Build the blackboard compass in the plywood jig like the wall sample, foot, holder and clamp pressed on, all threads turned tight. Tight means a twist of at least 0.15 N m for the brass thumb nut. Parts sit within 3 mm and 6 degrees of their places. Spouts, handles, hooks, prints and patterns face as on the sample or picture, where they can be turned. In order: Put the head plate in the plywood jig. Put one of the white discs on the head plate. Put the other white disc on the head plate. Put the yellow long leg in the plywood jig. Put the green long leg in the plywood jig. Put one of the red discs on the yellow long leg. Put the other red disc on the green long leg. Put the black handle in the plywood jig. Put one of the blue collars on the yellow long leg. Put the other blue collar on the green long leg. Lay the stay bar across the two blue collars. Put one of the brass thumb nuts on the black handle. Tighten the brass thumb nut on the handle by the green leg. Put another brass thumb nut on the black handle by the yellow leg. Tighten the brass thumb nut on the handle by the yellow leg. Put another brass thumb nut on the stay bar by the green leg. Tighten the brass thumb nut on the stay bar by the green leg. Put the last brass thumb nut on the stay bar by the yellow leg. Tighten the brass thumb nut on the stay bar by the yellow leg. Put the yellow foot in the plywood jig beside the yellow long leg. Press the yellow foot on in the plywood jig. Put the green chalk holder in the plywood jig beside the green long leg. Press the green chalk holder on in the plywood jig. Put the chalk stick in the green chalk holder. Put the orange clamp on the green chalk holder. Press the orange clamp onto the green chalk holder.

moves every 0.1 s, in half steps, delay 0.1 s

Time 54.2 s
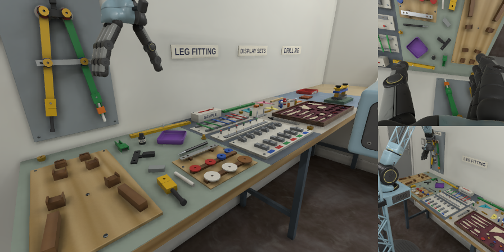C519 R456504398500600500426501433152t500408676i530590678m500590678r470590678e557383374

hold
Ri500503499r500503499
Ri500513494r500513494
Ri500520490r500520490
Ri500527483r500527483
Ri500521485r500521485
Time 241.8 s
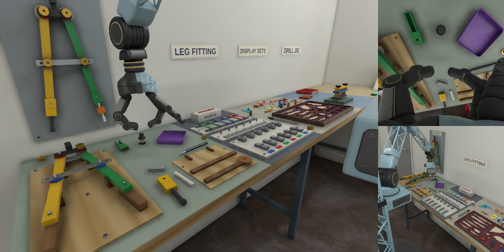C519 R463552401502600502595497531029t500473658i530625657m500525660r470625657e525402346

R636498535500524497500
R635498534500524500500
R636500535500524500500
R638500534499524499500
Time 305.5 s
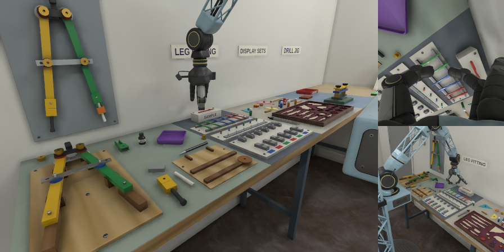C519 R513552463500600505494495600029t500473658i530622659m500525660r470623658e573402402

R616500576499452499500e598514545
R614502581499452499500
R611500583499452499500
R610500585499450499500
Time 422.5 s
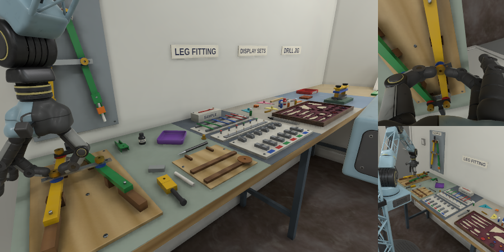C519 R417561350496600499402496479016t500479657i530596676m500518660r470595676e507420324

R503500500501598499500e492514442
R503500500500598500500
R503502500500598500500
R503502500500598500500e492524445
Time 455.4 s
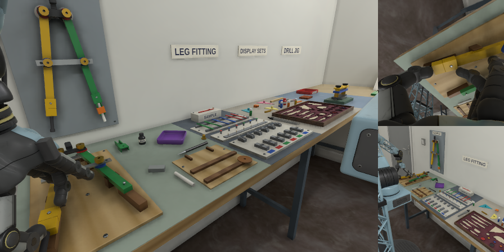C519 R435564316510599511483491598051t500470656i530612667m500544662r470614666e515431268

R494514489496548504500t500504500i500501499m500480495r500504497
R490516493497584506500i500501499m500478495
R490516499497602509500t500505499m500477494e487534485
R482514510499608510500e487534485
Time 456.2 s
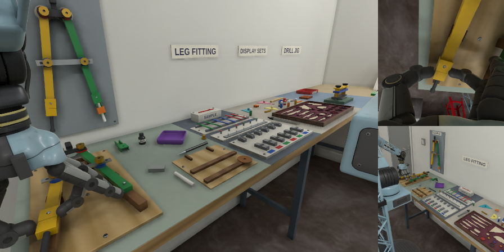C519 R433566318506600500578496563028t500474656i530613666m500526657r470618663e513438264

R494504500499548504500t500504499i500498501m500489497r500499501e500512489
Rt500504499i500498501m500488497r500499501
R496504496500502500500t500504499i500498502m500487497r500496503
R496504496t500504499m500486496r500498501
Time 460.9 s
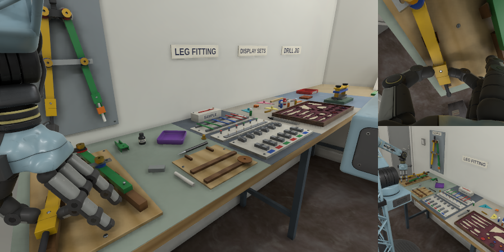C519 R432566321500600500599500514027t500474657i530608670m500524660r470606672e514441261

Ri500495503
R499498499500498500500
R499500499500494500500i500497502r500502499
R497502500500494500500
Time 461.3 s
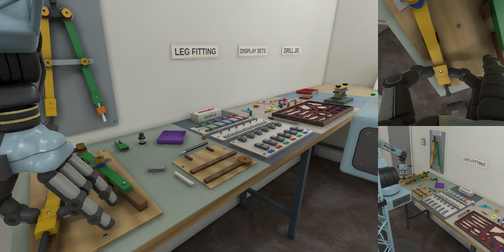C519 R432566320500600500599500516027t500474657i530603673m500524660r470606672e514441261

R499508501
R497512500500500500500i500500499
R499516499
R499522499i500499500m500471483
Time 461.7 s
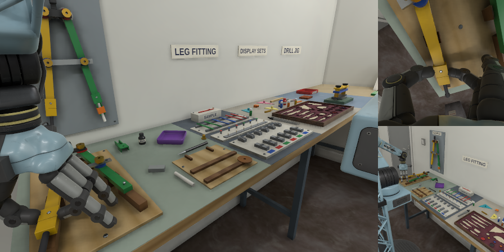C519 R432566321500600500598500519026t500475657i530601674m500524659r470608671e513441261

R500528500i500496502
R500532500i500495503e493524493
R500534500e493524493
R500534500
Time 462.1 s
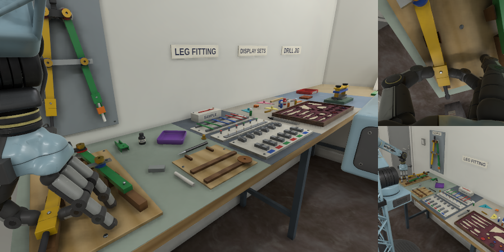C519 R432567321500600500598500520027t500475655i530597676m500525657r470608670e513442261

hold
R500528500
R500520500t500516493i500500499
R500510500
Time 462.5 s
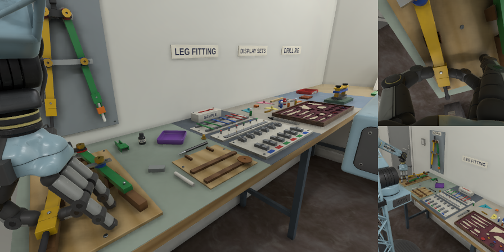C519 R432568321500600500598500520027t500475655i530597676m500525657r470608670e513442261

R500500500i500499500
R499492499i500498501
R499488499
R497488500
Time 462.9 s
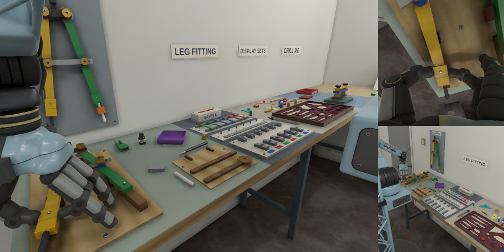C519 R432567321501600500598499520026t500474657i530595676m500523659r470608670e513441261

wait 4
R499498499
R499500499
hold
R499502499
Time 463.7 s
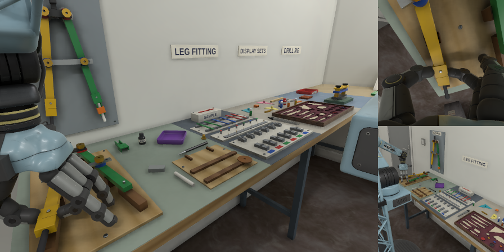C519 R432566321501600500598499519026t500474657i530595676m500523659r470608670e513441261

hold
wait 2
Rt500509496m500484493
Rt500501500m500499500
Rt500499500m500501500
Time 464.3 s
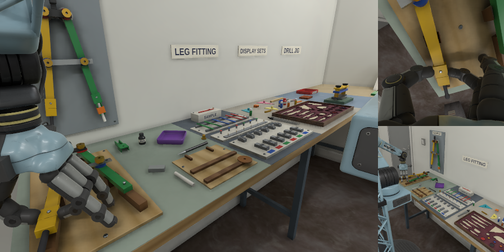C519 R432566321500600500598500519026t500474657i530595676m500524659r470608670e513441261

hold
Rt500498500
Rm500500499
Rt500494500i500502499m500504500r500501499
Rt500492500i500515492m500509500r500509494
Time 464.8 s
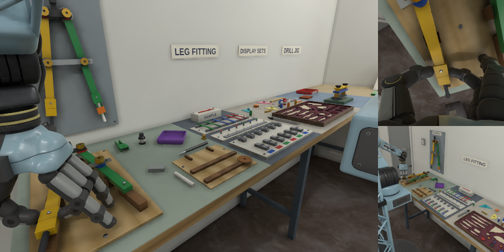C519 R432566321500600500598500518030t500473657i530595676m500526660r470608670e513441261

Rt500490503i500517491m500512504r500513490
Rt500489509i500516490m500512509
Rt500488514i500515489m500510514r500509493
Rt500489515i500513490m500510514r500506495
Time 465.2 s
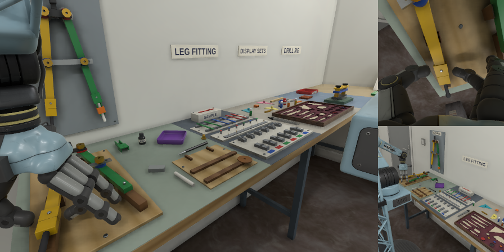C519 R432566320500600500598500518057t500461663i530613666m500540667r470619662e513441261

Rt500490510m500509509
Rt500491505i500504496m500509504
Rt500490501i500502498m500509501
Rm500507500
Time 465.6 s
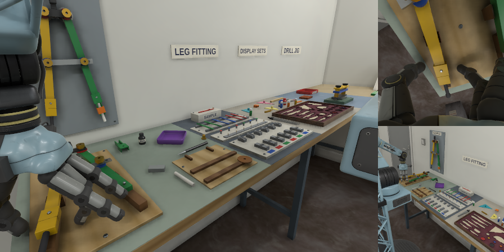C519 R432566320500600500598500518080t500448676i530623658m500551678r470624657e513441261

Rt500495499
hold
R500494500
R500486500t500499500
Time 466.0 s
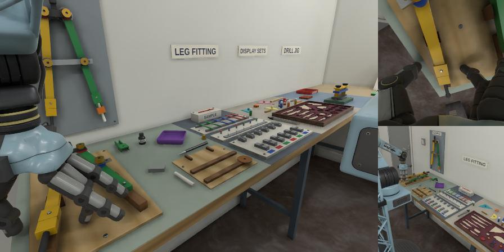C519 R432566320500600500598500518094t500440676i530625657m500558678r470624657e513441261

R500472500
R500454500e515480496
R502440516500506500500e513474504
R503436542500514500500e504472518
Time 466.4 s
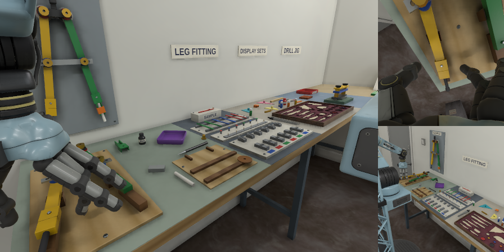C519 R432558321500600500599500517095t500440676i530625657m500558678r470624657e516437261

R502450575497524500500e488478538
R504474599494534500500e471494553
R506494612494538500500e460506561
R506498617494540500500e458512566
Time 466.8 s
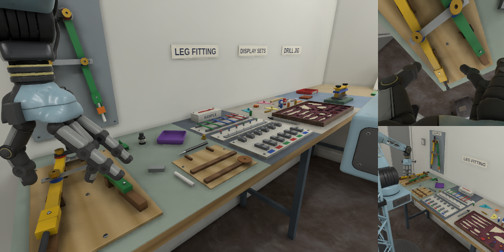C519 R432551336500600497600500498095t500440676i530625657m500558678r470624657e514434267

R504498616494540500500
R506500614494540500500
R506500614496538501500
R506500614497538503500e466516570
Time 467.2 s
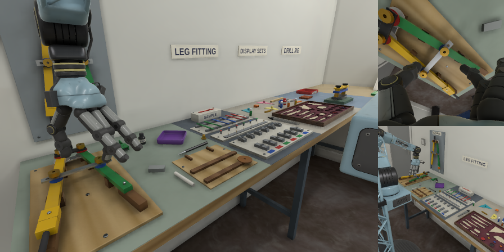C519 R433551360499600494595499470095t500440676i530625657m500558678r470624657e505436282

R506500614497540503500e467520571
R506500614497540503500e470520574
R507500616496540504500e473518580
R507498616496540504500e476520580
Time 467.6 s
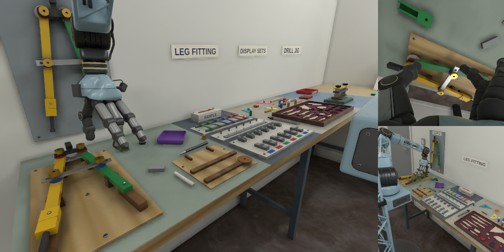C519 R435551386494600492581500442095t500440676i530625657m500558678r470624657e497441301

R506502612496538504500
R506510606497536503500
R505520589499530504500
R504532565500522503500
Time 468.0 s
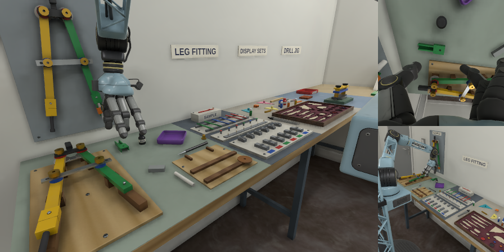C519 R436553408490599491564500423095t500440676i530625657m500558678r470624657e493445317

R503534537500514503500e488528527
R500528517
R502516507
R501508501500500500500
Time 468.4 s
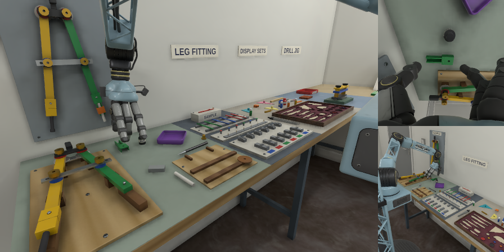C519 R436558413489599492559500419095t500440676i530625657m500558678r470624657e491449321

hold
hold
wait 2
R497504500
R496512499
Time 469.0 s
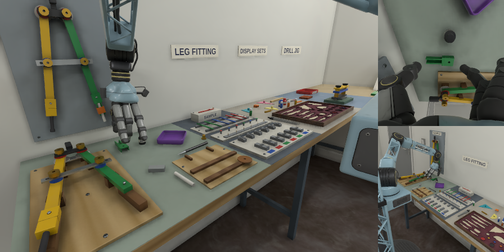C519 R436559413489599492559500419095t500440676i530625657m500558678r470624657e491450321

R493526499
R491534497501498499500
R491538497
R494534497500498500500
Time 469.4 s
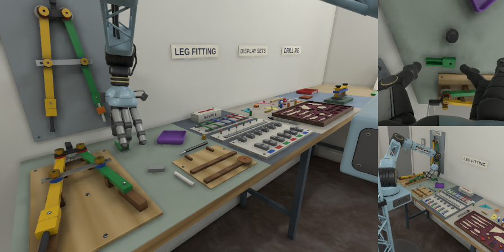C519 R435563413489599492559500419095t500440676i530625657m500558678r470624657e490453322

R496526499e493520502
R497518500
R499510499
hold
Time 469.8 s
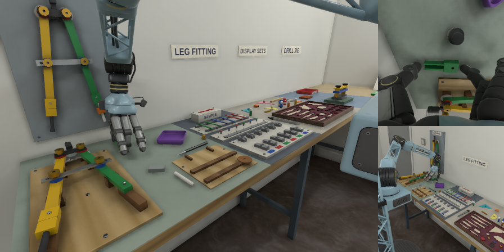C519 R434568413490599492560499420095t500440676i530625657m500558678r470624657e489456323

hold
R500506497t500503500m500496500
R500502497t500505500m500494500
hold
Rm500494500
R500502500m500494500
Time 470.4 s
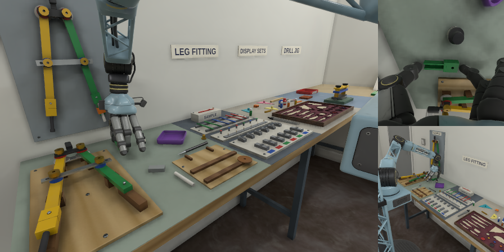C519 R434568412490599492560499420090t500442676i530625657m500555677r470624657e489456323

Rm500494501
Rt500505500m500494501
hold
R500500500t500505500m500495500
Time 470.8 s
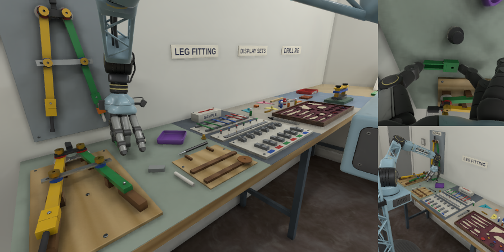C519 R434568412490599491560499420084t500445676i530625657m500552678r470624657e489456323

R500496500t500500501m500499500
R500490500t500505500i500498502m500492500r500499501
R500484500t500511499i500493506m500483498r500495504
R500480500t500515498i500493506m500478497r500491507
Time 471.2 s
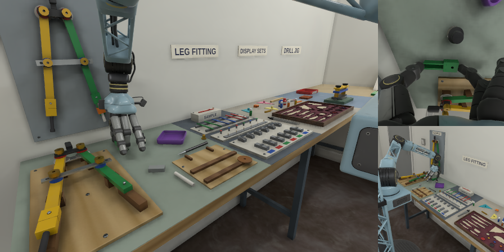C519 R434568412490599492560499420081t500447676i530624657m500551678r470624657e489455322

R500476500i500492506r500492506
R503460497500494500500t500516498i500492506m500478497r500492506
R506446494500484500500i500492506r500492505e510472493
R511446486500462500500i500492505r500492505e513466493
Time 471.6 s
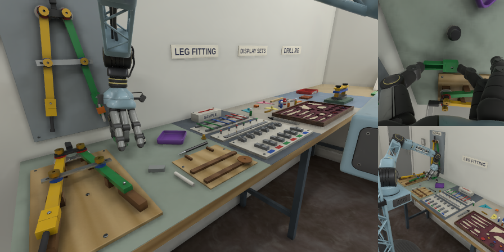C519 R434562412490599492561500421077t500449676i530615665m500549678r470615665e490452322

R518458479499442499500i500492505r500492505e514464497
R522474471499428499500i500492505r500492505e511470497
R524488470500424497500i500492505r500492505
R522498469500424497500i500492504r500492504
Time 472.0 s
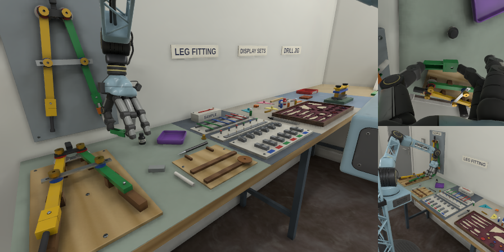C519 R437553408493599488585500448076t500449676i530605671m500548678r470604672e493445320

R521498470499424499500
R524498470499424499500e510478490
R522500469501424499500i500497501r500497501e510482481
R522500466501422499500e510480479
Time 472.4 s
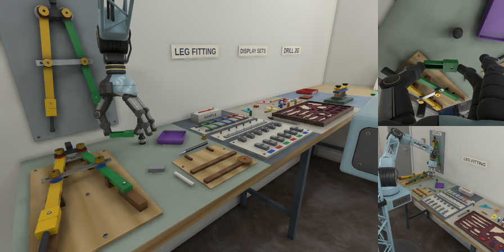C519 R442553402501599487600499500076t500449676i530597675m500548678r470597675e495440319

R524500467500422497500t500508498m500491497e511478480
R522500471500426497500t500492498i500529481m500515499r500530481e512476481
R514500480499452499500t500494494i500530481m500514495e510484487
R506498491500482500500t500495493m500511494
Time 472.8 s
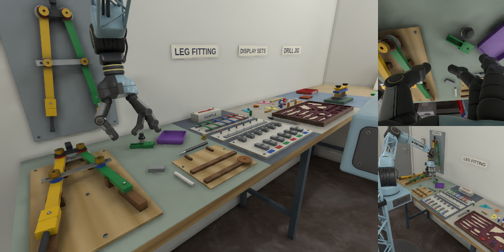C519 R446553395509599490585498552043t500463673i530602672m500529674r470603673e498435315

Rt500500493m500501493
Rt500502493m500498492
R500500500500500500500m500496492
Rt500501496m500496494
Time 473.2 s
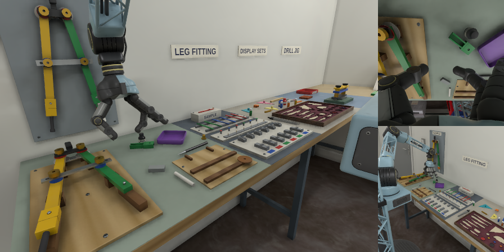C519 R447553394510599491581498559054t500460665i530625657m500537666r470624657e498434314

Rt500501497m500495498
Rt500502496m500496499
Rt500503498m500495500
Rt500503499m500495500
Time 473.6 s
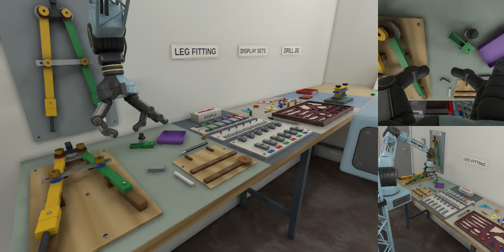C519 R447553394510599491580498559046t500463659i530625657m500532660r470624657e498434314

Rt500503500m500495500
Rt500503500m500495500
Rt500503501m500495500
Rt500506500m500495500
